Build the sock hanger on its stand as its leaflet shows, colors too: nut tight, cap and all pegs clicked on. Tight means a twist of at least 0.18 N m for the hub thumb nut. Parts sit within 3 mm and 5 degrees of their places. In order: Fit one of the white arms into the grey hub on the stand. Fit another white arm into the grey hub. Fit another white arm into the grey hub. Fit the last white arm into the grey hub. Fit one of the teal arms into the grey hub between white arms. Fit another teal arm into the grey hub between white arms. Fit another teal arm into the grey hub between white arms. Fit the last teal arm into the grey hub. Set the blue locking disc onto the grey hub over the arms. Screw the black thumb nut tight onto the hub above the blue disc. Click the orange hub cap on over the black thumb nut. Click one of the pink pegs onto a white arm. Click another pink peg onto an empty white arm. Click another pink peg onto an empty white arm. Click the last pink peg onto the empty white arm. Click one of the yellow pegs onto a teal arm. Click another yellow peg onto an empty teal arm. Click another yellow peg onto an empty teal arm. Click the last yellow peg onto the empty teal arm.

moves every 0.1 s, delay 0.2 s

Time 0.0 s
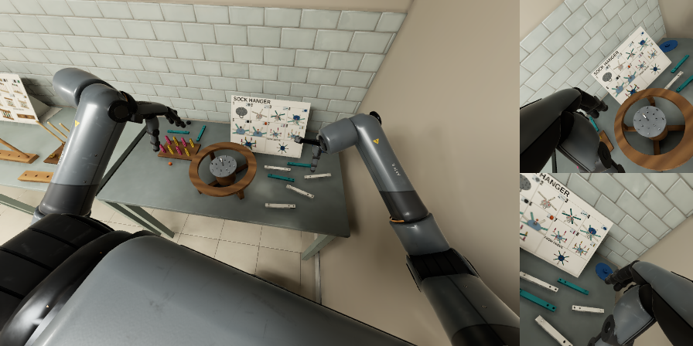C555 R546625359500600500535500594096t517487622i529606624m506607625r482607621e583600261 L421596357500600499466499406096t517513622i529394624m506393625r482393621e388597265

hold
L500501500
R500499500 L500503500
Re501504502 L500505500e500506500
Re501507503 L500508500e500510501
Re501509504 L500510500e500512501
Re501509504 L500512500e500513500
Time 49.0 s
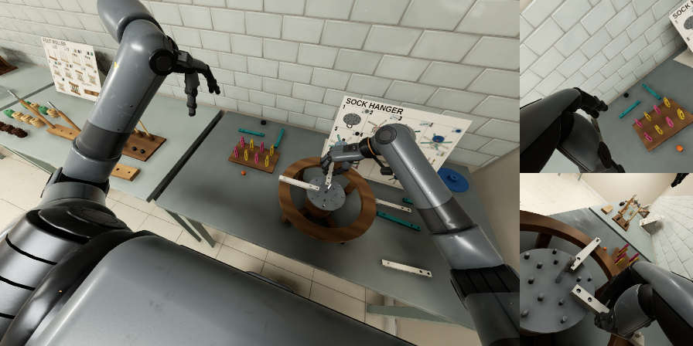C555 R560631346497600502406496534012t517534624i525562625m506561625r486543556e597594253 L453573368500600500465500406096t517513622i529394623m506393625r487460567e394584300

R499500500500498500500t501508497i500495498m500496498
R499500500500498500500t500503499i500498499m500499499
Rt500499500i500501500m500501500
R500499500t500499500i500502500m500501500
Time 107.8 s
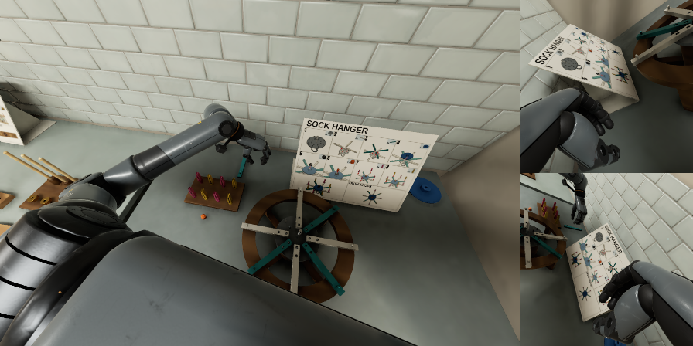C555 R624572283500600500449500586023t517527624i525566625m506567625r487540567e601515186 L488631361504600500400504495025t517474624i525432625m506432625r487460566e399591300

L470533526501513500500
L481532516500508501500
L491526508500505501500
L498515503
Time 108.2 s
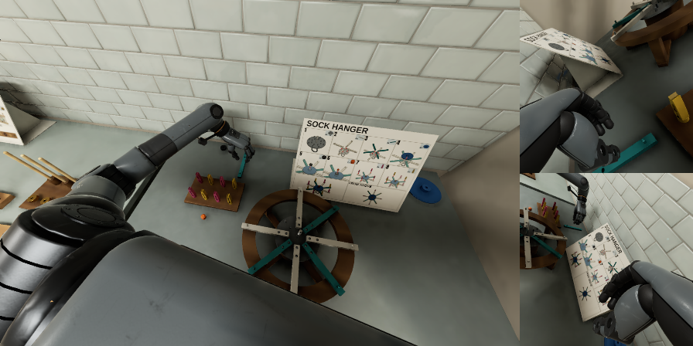C555 R624572283500600500449500586023t517527624i525566625m506567625r487540567e601515185 L473645374505600499402505517025t517474624i525432625m506432625r487460566e403589305

hold
hold
L499500499
L499501499
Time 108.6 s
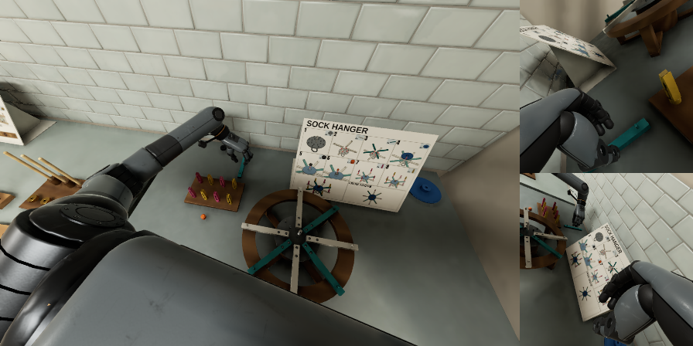C555 R624573283500600500449500586023t517527624i525566625m506567625r487540567e601515186 L472650375504600499402504520025t517474624i525432625m506432625r487460566e407591307

L501507496501497500500
L503513492501495500500
L503514493
L501512497500499500500
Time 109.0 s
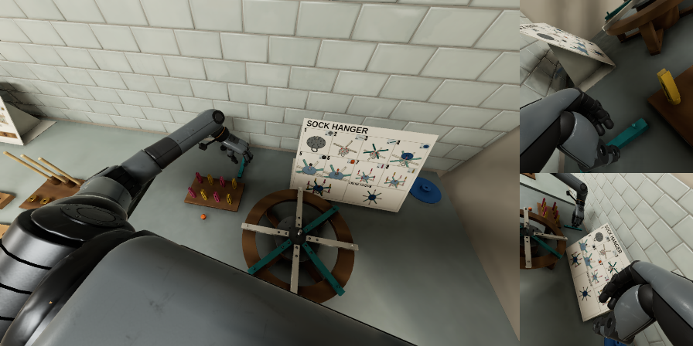C555 R624573283500600500449500586023t517527624i525566625m506567625r487540567e601515185 L472652374504600500402504517025t517474624i525432625m506432625r487460566e406591306

L500510500
L500508500t500496500i500503500m500503500
L500505500t500494500i500505500m500505500
L500503500t500494500i500505500m500505500
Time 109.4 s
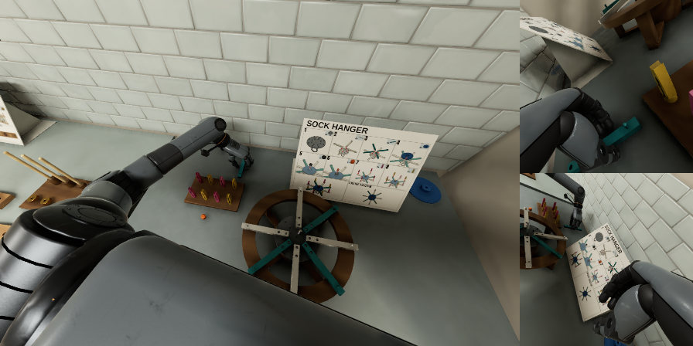C555 R624573283500600500449500586023t517527624i525566625m506567625r487540567e601515186 L473657373504600500401504516025t517474624i525432625m506432625r487460566e406594304

Lt500494500i500505500m500506500
Lt500494500i500505500m500506500
Li499505500m500501500
Lt500496499i500501500m500502499
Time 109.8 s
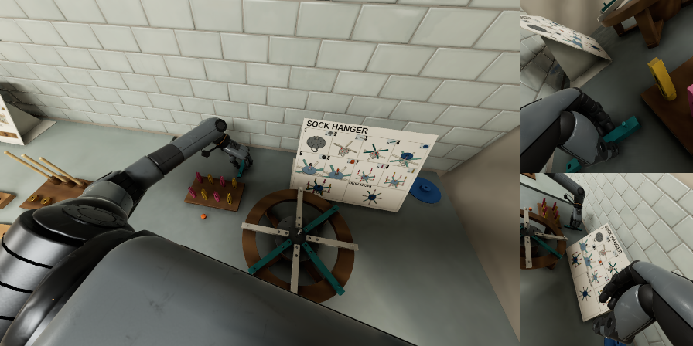C555 R624572283500600500449500586023t517527624i525566625m506567625r487540567e601515186 L473658373504600500401504516014t516469624i525438625m506439625r487460566e407594304

Lt501492497i500502499m500504498
Lt501488496i500504498m500506498r500500497
Lt501486496i500506498
Lm500506497r500500497
Lr500500497
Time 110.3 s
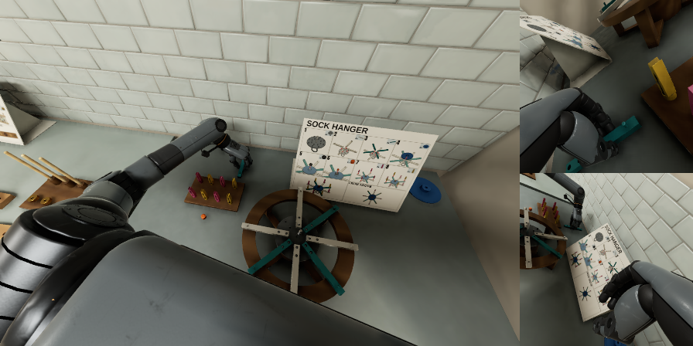C555 R624572283500600500449500586023t517527624i525566625m506567625r487540567e601515186 L473658373504600500401503516012t517468624i525440625m506440625r487460566e407594304

L501500499r500500497
L501497499r500500497
L500488499
L501477498500502500500m500506498r500499497
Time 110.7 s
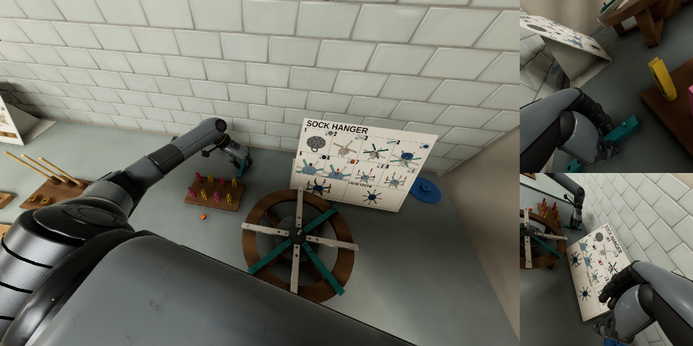C555 R624572283500600500449500586023t517527624i525566625m506567625r487540567e601515186 L473658373504600500401504516011t516468624i525440625m506440625r487460561e407594304

L503466492500509500500
R500500500 L507459486500516500500
L511460480500523500500r500499499
L514466475500528500500
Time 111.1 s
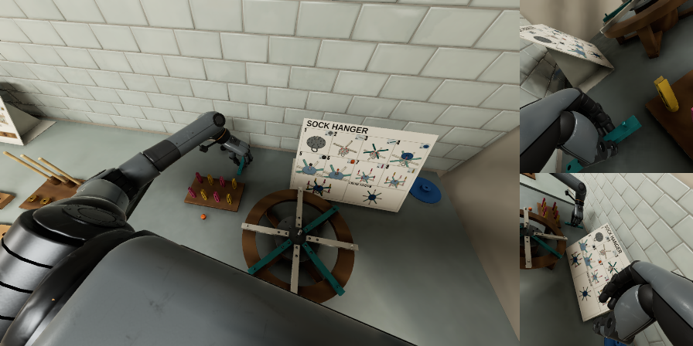C555 R624572283500600500449500586023t517527624i525566625m506567625r487540567e601515186 L474649371504600500402504521011t516468624i525440625m506440625r487459558e404591305

R500500500 L514473474500530501500
L514477474500531501500
L515481473499531500500
L515484473499531500500
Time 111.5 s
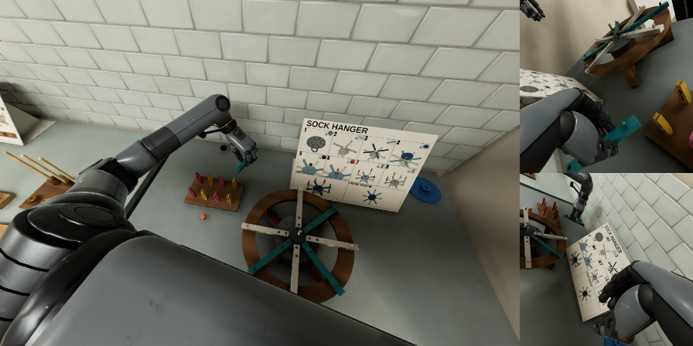C555 R624573284500600500449500586023t517527624i525566625m506567625r487540567e601515186 L479634361503600499418503556011t516467624i525440625m506440625r487458557e405587309

L515485473500531500500e514490516
L515486474500530501500e512479520
L515487474500530501500e512472522
L515488473499530500500e513470521
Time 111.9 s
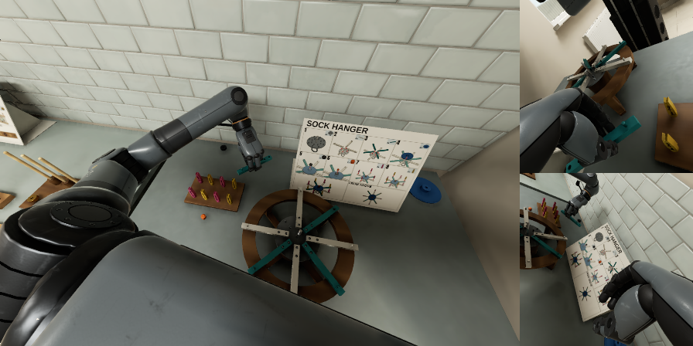C555 R624572283500600500449500586023t517527624i525566625m506567625r487540567e601515186 L486626349503600498452503588011t516467624i525440625m506440625r487458557e411584315

L514489473499530500500e516470520
R500500499 L514489474500530500500e520471519
L514489474500530500500e521471517
L514489473499530500500e525470516
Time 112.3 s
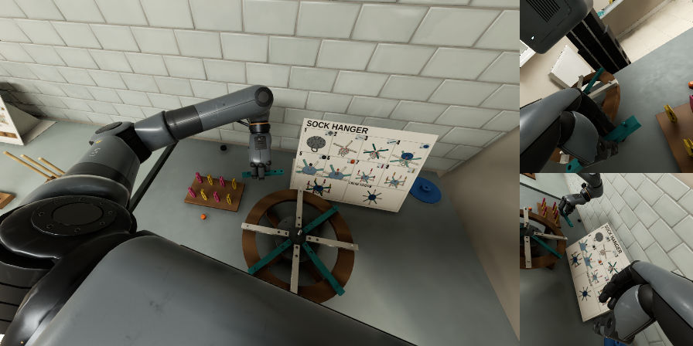C555 R624572283500600500449500586023t517527624i525566625m506567625r487540567e601515186 L492621338501600497496503600011t516467624i525440625m506440625r487458557e417571324

L514489473499530500500e526470514
L515488473500530500500e529468512
L514486474500529500500e531464510
R500500500 L514483474500529500500e534463508
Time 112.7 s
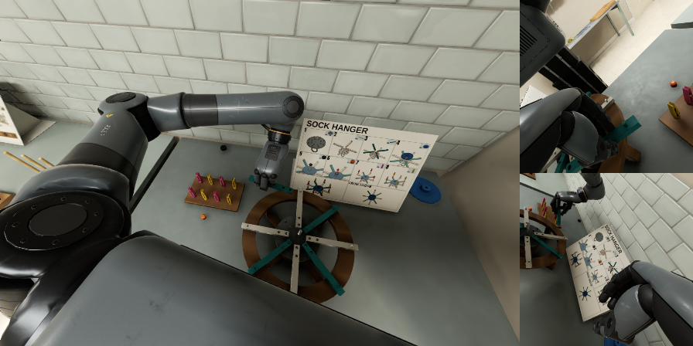C555 R624573283500600500449500586023t517527624i525566625m506567625r487540567e601515186 L498616326500600497541503591011t516467624i525440625m506440625r487458557e428558331

L513480476500527500500e531463503
L511481480500523500500e529466500
L506508488500513500500e519491500
L502536496500504500500e512514501
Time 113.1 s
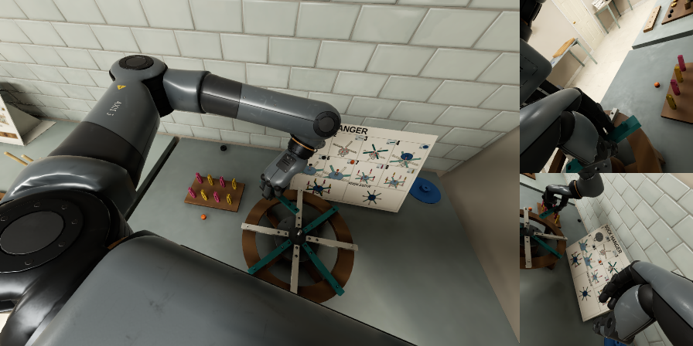C555 R624573283500600500449500586023t517527624i525566625m506567625r487540567e601515186 L504609315499600498576502565011t516467624i525440625m506440625r487458557e442542334

Re500500500 L499543500
L499532502
L500517500
hold
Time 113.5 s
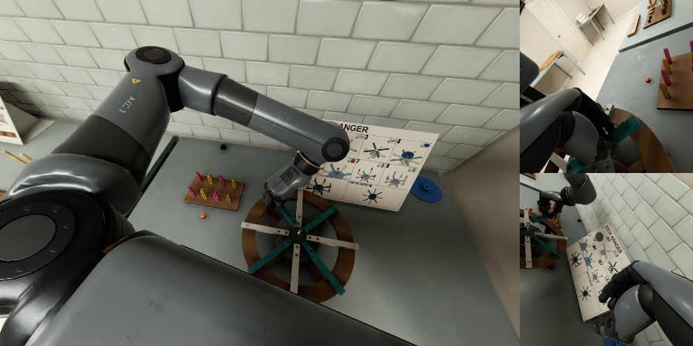C555 R624572283500600500449500586023t517527624i525566625m506567625r487540567e601515186 L506618312498600498583503556011t516467624i525440625m506440625r487458557e448543334

hold
hold
hold
hold
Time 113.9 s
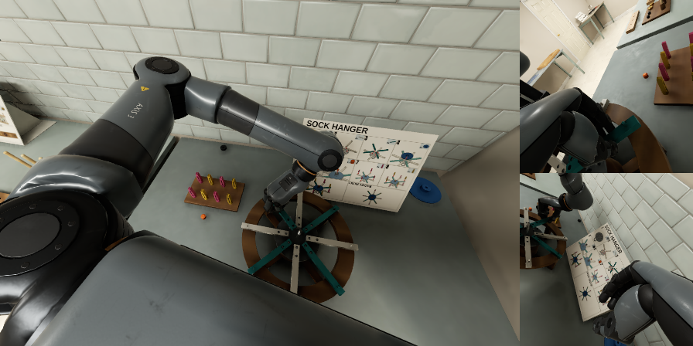C555 R624572283500600500449500586023t517527624i525566625m506567625r487540567e601515186 L506623312498600498583503556011t516467624i525440625m506440625r487458557e449546335

L499500501
hold
hold
hold
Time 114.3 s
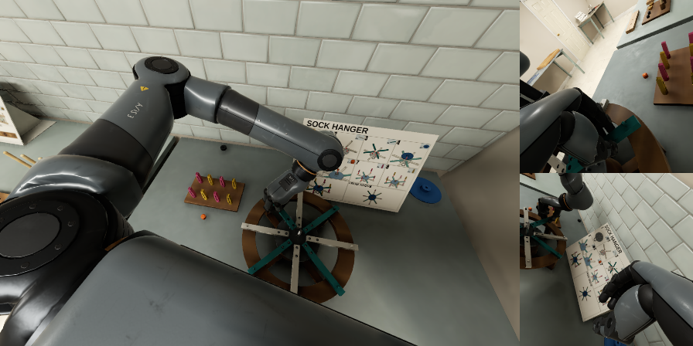C555 R624572283500600500449500586023t517527624i525566625m506567625r487540567e601515186 L506623312498600498583503556011t516467624i525440625m506440625r487458557e448546334

L499503504500501500500
L499507507
L499508506
L499508503
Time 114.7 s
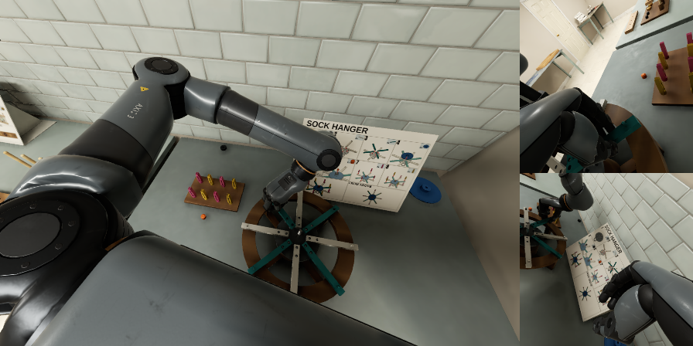C555 R624572283500600500449500586023t517527624i525566625m506567625r487540567e601515186 L505624314498600498583503555011t516467624i525440625m506440625r487458557e448546335

L500507500
L500506499
L500505500
L500505500
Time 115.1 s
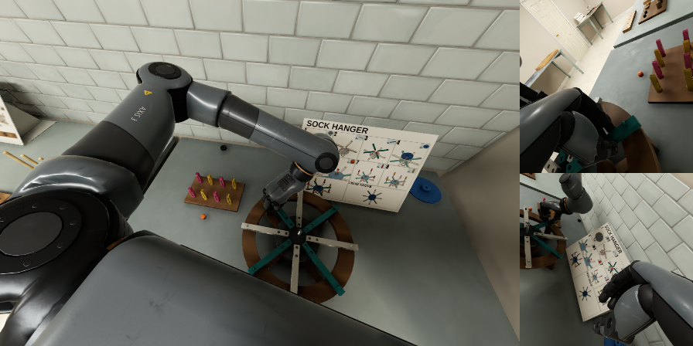C555 R624572283500600500449500586023t517527624i525566625m506567625r487540567e601515186 L505628315498600498583503555011t516467624i525440625m506440625r487458557e449548334

L500506500
L500505500
L500503500
hold
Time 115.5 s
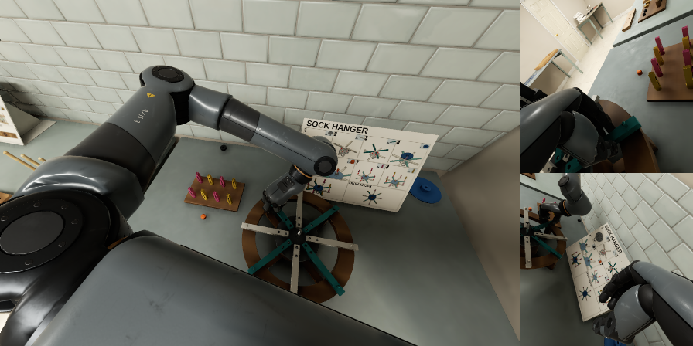C555 R624572283500600500449500586023t517527624i525566625m506567625r487540567e601515186 L505630315498600498583503555011t516467624i525440625m506440625r487458557e449550334

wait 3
L499500500t501491498i500505499m500505498r500499500
Lt500497499i500502499m500502499
Lt500501500i500499500m500499500r500501500
Lt500501500i500498500m500498500r500501500
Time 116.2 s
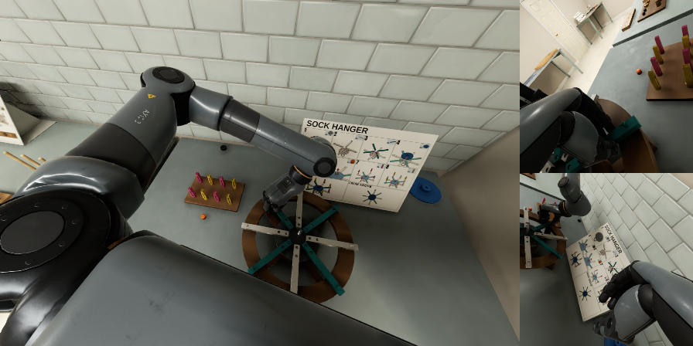C555 R624572283500600500449500586023t517527624i525566625m506567625r487540567e601515186 L505631315498600498583503555011t516468624i525440625m506440625r487458557e449550334

Lt500501500i500498500m500498500
Lt500502500i500497500m500498500
Lt500505500i500495500m500495500r500500502
Lt501504500r500501505
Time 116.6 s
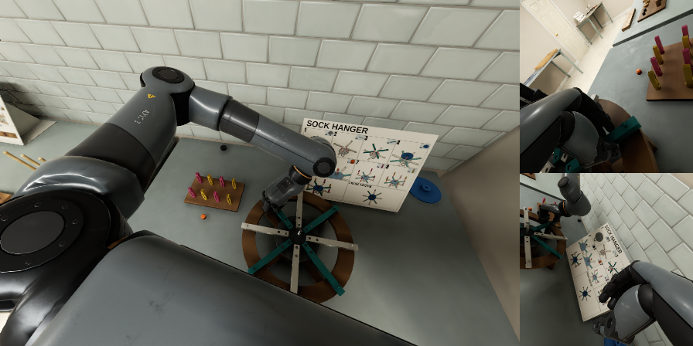C555 R624572283500600500449500586023t517527624i525566625m506567625r487540567e601515186 L505631315498600498583503555015t516470624i525438625m506438625r487458557e449550334

Lt501502500i500498500m500498500r500501505
Lr500501506
R500501500t500498500i500502500m500502500 L500498500500499500500r500500505
R500504500t500493500i501508500m500508500 L499489500500498500500
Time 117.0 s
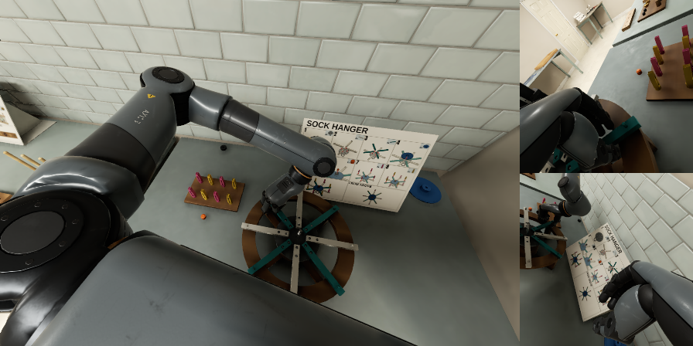C555 R624572283500600500449500586023t517527624i525566625m506567625r487540567e601515186 L505631315498600498583503555024t517474624i525433625m506433625r487459561e449550334

R501511502500501500500t500491500i501509500m500509500 L496478502500496500500r500500502
R504525506500504500500 L487471506500488501500
R508538513500507500500 L479468511500479500500
R514545523500512500500 L473472515500472500500e456480494
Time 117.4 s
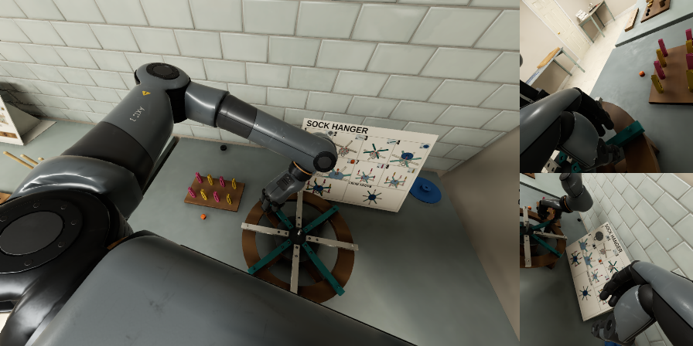C555 R624575284500600500449500586036t517521624i526573625m506573625r487540567e601515186 L504626315498600498581502558024t517474624i525433625m506434625r487459566e447548335

R519545533500517500500 L470478516499469500500e454482490
R524541540501521499500 L470482516499469500500e453485486
R527536543501523499500 L471484516500469500500e456488483
R529531544501525499500 L471486516500469501500e458488480
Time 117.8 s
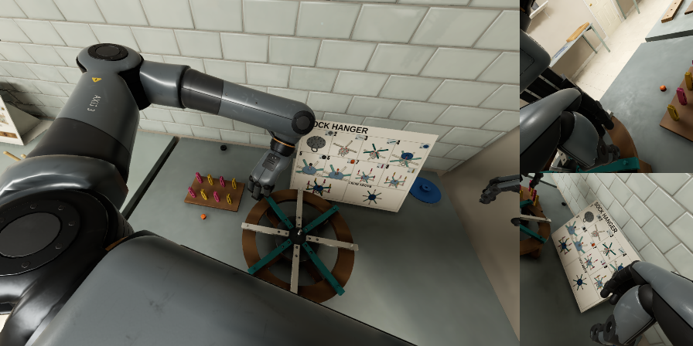C555 R631593293499600499465501594042t517518624i526576625m506576625r487540567e609520194 L494614321499600498553502585024t517474624i525433625m506434625r487460567e428539332

R530529545501525499500 L471487516500469500500e461487477
R530528547501525499500 L471488516500469500500
R530529547501526499500 L471489516500469500500
R530531546501526499500 L470489517500469500500
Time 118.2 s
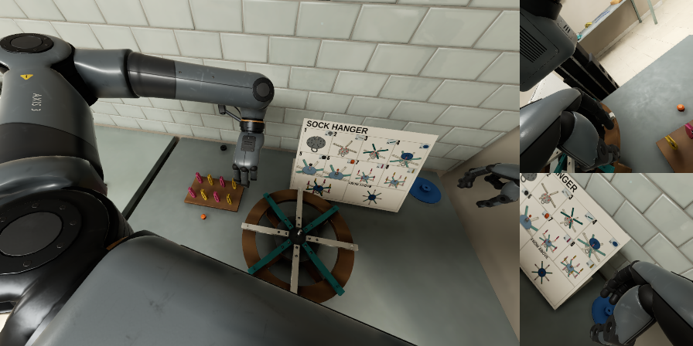C555 R643608312499600499500501600042t517518624i526576625m506576625r487540567e618533208 L481607328500600498509502600024t517474624i525433625m506434625r487460567e409534323

R529533545501525499500 L470489516500469501500
R527537542501523498500 L471490515500469501500
R525542537501521498500e490536548 L471490516500469500500
R519545529501516498500e486533544 L471489516500469500500
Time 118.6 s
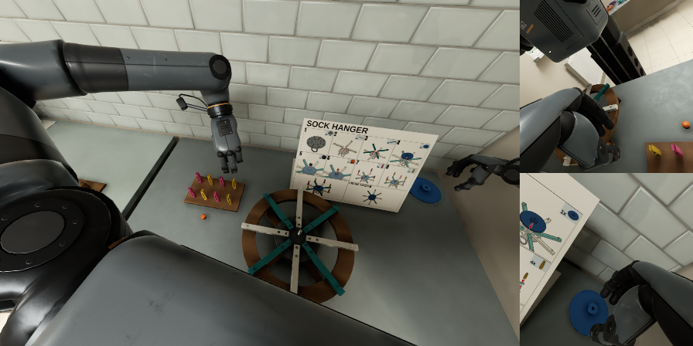C555 R656622331498600499537502593042t517518624i526576625m506576625r487540567e621549227 L468602335501600499462501592024t517474624i525433625m506434625r487460567e394530310

R514544521501511498500 L470489516500469500500
R508539512501507499500 L470488515500469500500
R504529505501504499500 L471487515500469501500
R502515502 L471486515500469501500
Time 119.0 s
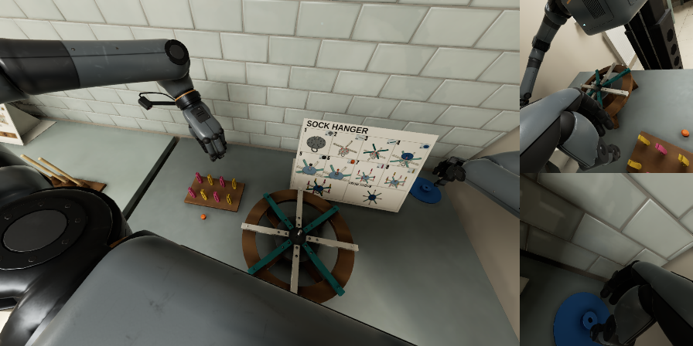C555 R664641344499600499558501581042t517517624i526576625m506576625r487540567e615564246 L455598342501600500423501564024t517474624i525433625m506434625r487460567e385526295

R501505500 L471485516500469500500
L470482516500469500500
L471480516500470501500
L473475515500472501500e495499474
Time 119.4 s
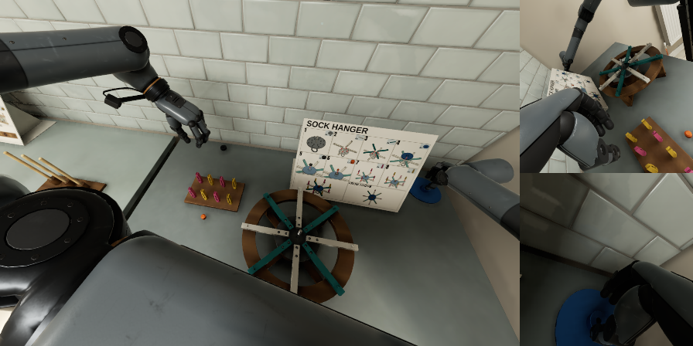C555 R665649345500600500561501579042t517517624i526576625m506576625r487540567e612570251 L442592349501600500402501522024t517474624i525433625m506434625r487460567e380524282

R501500500 L476471513500474500500
L483470509500481500500
L490473505500490501500
L496483502500496501500
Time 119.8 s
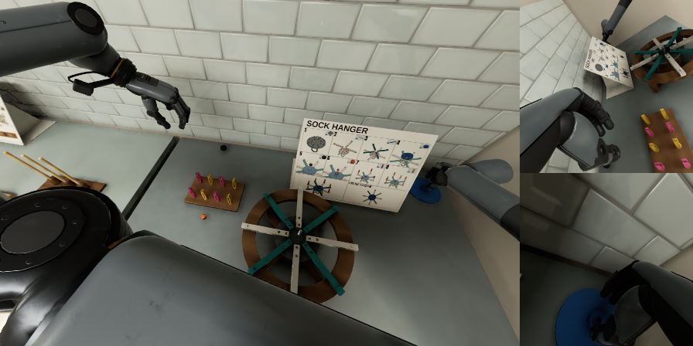C555 R666649345500600500561500579042t517517624i526576625m506576625r487540567e612570251 L430581356500600500402500479024t517474624i525433625m506434625r487460567e378522271

L499495501500499500500
hold
hold
hold
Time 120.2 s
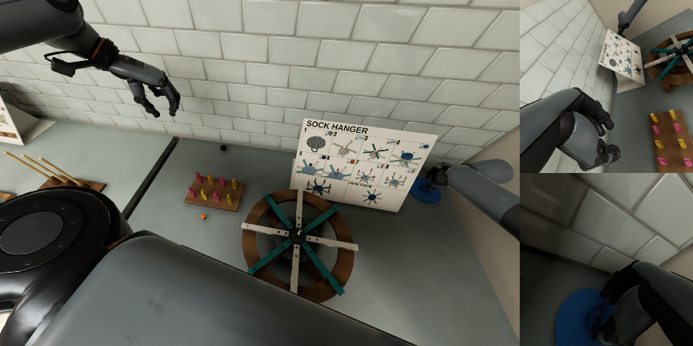C555 R666649345500600500561500579042t517517624i526576625m506576625r487540567e612570251 L427573357500600500405500469024t517474624i525433625m506434625r487460567e378522269

hold
L501500499
hold
L500500499
hold
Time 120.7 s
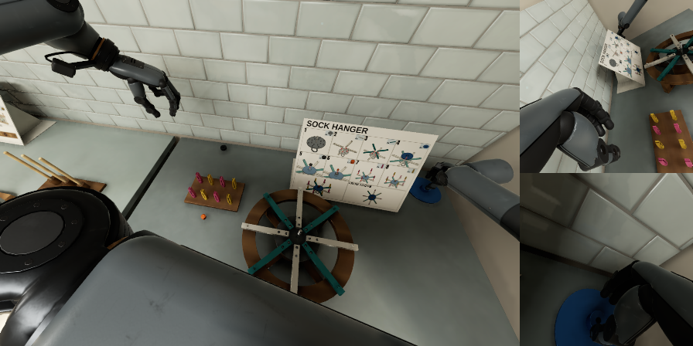C555 R666649345500600500561500579042t517518624i526576625m506576625r487540567e612570251 L428574357500600500405500469024t517474624i525433625m506434625r487460567e378522269

hold
hold
R501506498
R501512496
R500514496
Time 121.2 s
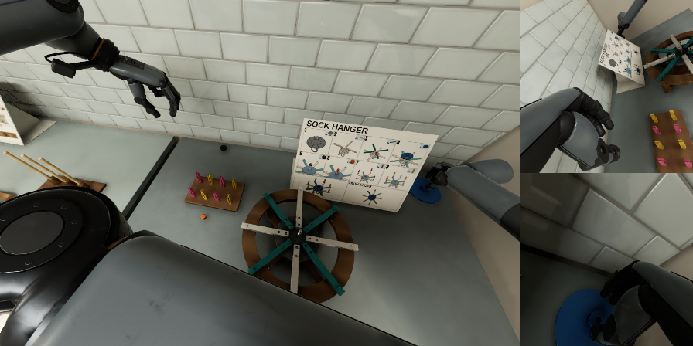C555 R666649345500600500561500579042t517518624i526576625m506576625r487540567e612570251 L428574357500600500405500469024t517474624i525433625m506434625r487460567e378522268

R501511498
R500510500
R500508500t500505500i500497500m500496500
R500505500t500507500i500495500m500494500
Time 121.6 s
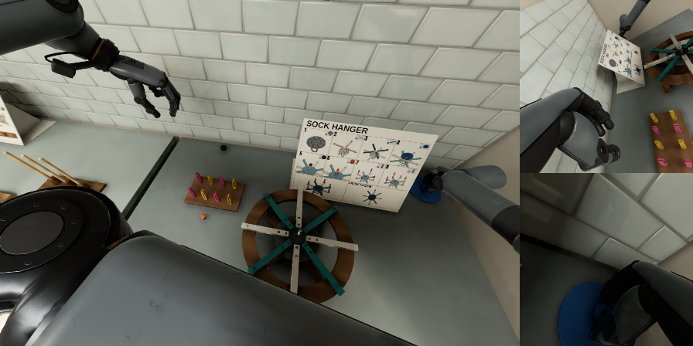C555 R666655344500600500561500579042t517518624i526576625m506576625r487540567e611573251 L428573357500600500405500469024t517474624i525433625m506434625r487460567e378522268

R500503500i500495500m500494500
R500502500t500505500i500495500m500494500
Rt500505500i500495500m500494500
Rt500505500i500495500m500498499
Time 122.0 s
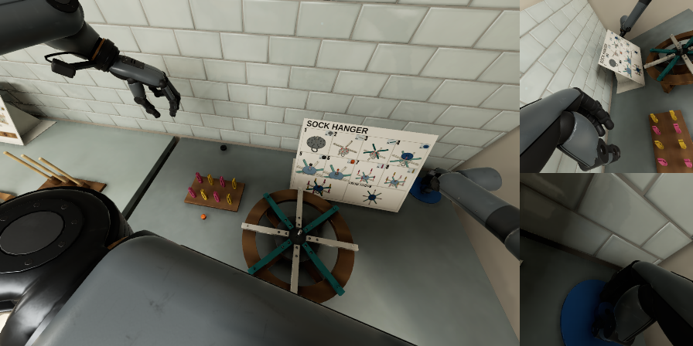C555 R666657344500600500561500579031t517523624i526571625m506570625r487540567e610574253 L428574357500600500405500469024t517474624i525433625m506434625r487460567e378522268

Rt500500499i499495500
Ri499495500
Ri499494500
Rt501508499i500498499m500497499
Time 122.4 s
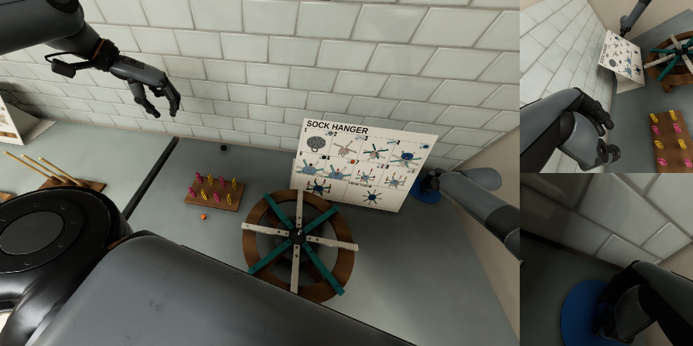C555 R666657344500600500561500579025t517525624i525565625m506568625r487540567e610574253 L428574357500600500405500469024t517474624i525433625m506434625r487460567e378522268

Rt501516497i500496498m500494498r500500497
Rt502522494i500493497m500492497
R500500500t502519495m500491497r500500497
R500496500i499492498r500500497
R500486500m500490497r500500497
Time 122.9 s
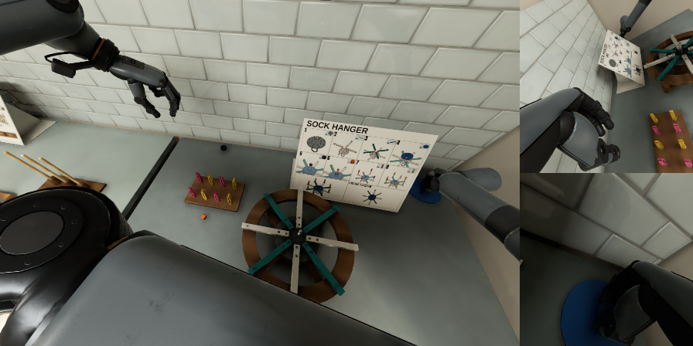C555 R666657344500600500561500579022t517527623i525563624m506567624r487540564e610574253 L428574357500600500405500469024t517474624i525433625m506434625r487460567e378522268

R500473500r500500497
R500458500e514475486
R499447499500499500500r500501497e515469482
R493441495500496500500e515466474
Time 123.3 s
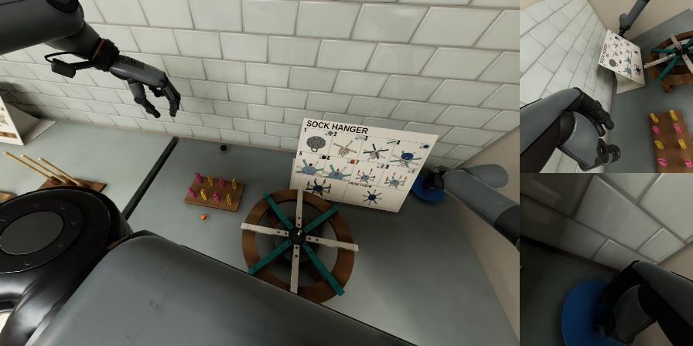C555 R666651344500600500561500579021t517528623i525563625m506567625r487540561e612571250 L428574357500600500405500469024t517474624i525433625m506434625r487460567e378522268

R484440489500491500500e515464468
R473443482500485500500r500501499e513463462
R462451475500479501500e508464458 Le500501500
R455459472500474501500e504466459
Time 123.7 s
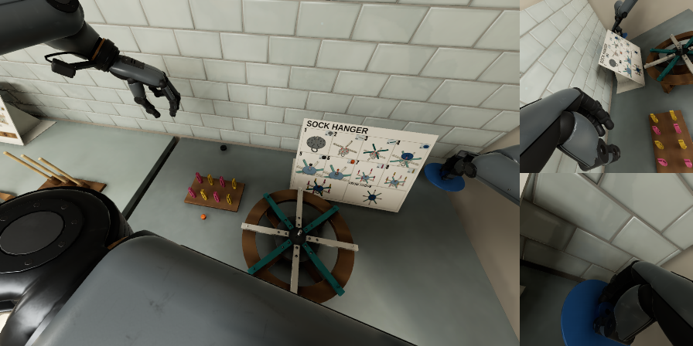C555 R663627342501600500556499583021t517528623i525563625m506567625r487541558e619557239 L428574357500600500405500469024t517474624i525433625m506434625r487460567e378522268

R451466470499471500500r500501499
R449472470499470500500
R448476471499469501500
R448480473499468501500
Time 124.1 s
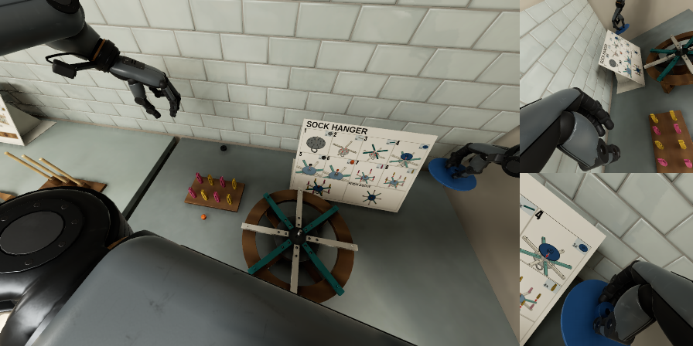C555 R644609331501600501522499597021t517528623i525563625m506567625r487542557e621542221 L428574357500600500405500469024t517474624i525433625m506434625r487460567e378522269

R448482474499468501500
R450485475499468501500
R450487476499468501500
R451489478499468501500
